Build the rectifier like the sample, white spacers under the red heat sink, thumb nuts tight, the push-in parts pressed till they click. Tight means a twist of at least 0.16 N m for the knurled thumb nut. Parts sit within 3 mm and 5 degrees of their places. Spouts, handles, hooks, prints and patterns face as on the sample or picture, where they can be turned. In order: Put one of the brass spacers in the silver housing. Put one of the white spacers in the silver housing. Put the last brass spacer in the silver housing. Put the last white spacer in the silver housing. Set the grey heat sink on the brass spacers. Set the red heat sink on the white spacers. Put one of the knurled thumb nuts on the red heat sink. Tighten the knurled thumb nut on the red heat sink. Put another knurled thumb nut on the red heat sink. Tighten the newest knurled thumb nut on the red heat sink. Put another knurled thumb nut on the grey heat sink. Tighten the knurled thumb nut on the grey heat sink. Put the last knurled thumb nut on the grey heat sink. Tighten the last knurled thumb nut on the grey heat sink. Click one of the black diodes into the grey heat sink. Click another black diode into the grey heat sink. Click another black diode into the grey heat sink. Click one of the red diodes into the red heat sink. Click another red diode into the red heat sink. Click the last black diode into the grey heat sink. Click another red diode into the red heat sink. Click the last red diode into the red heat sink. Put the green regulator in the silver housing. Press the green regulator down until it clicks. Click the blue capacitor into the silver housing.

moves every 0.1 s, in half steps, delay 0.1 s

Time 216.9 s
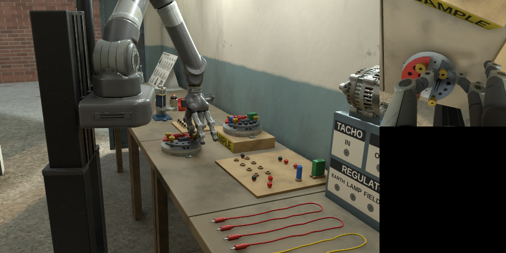C516 R505612618500600500551500414015t500481674i530603673m500519677r470595676e461457595

R499498498500570500500t500530485i500496502
R499498498500568500500i500495502
R500500500500498500500
R500500500500468500500i500497501
Ri500497501
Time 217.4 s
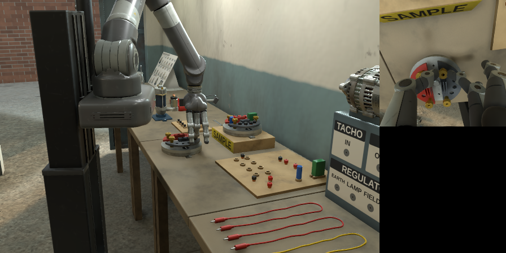C516 R505612618500600499520499402015t500480675i530597675m500519677r470595676e456459599

hold
hold
R499500498500520500500m500455473
R498500499500538500500t500529485m500456474
R498500501500542500500
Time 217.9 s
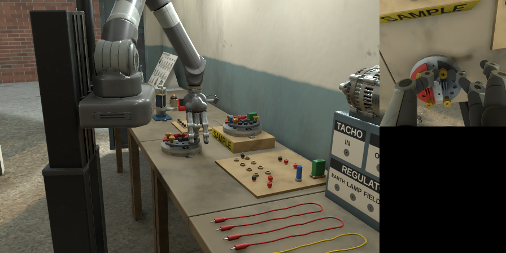C516 R505612618500600499508499400016t500480675i530595676m500519677r470595676e454460599

R500500500500500500500
hold
hold
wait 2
R500500500500500500500t500528486m500457475
hold
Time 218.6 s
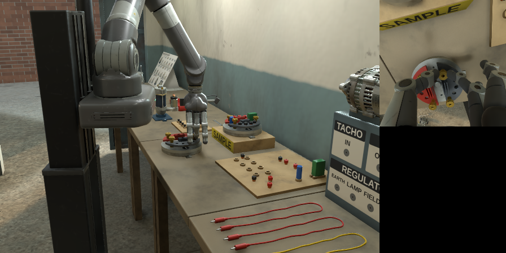C516 R506612618501600499507499400015t500480674i530595676m500519677r470595676e454460599

hold
hold
hold
R491498498t500515494m500475489
R487498500t500501499m500497499
R487498500501498502500t500499500m500501500
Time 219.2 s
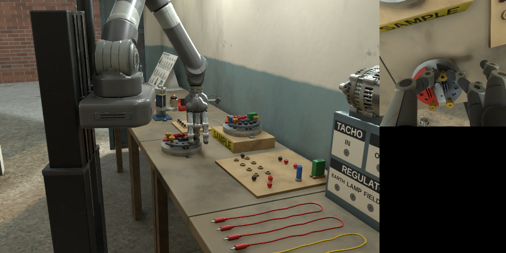C516 R506611618501600499507499400014t500481674i530595676m500518677r470595676e454460599

Rt500498500m500502500
Rt500497500m500502500
Rm500501499
R498500499
Rt500499499
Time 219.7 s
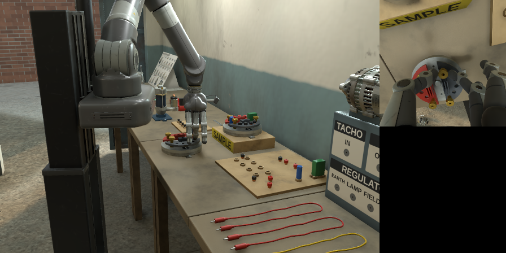C516 R505611618500600499507499400023t500476674i530595676m500522677r470595676e454459599

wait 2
R500500500502480501500
R500500500502438501500
R500500500500426500500t500501500
R500500500500460500500
R500498500500490500500t500499501i500514493m500502501r500515492
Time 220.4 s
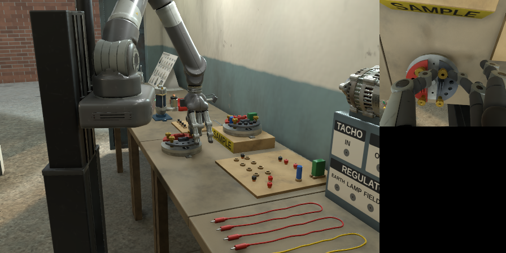C516 R505612618500600500542500409023t500476674i530595676m500522677r470595676e459457596

Rt500498501i500516491r500517491
R500500500t500497501i500516491r500517490
Rt500497501i500514491m500502500r500513490
Ri500513491m500502500r500511491
R500502500t500498501i500510492m500501501r500510492
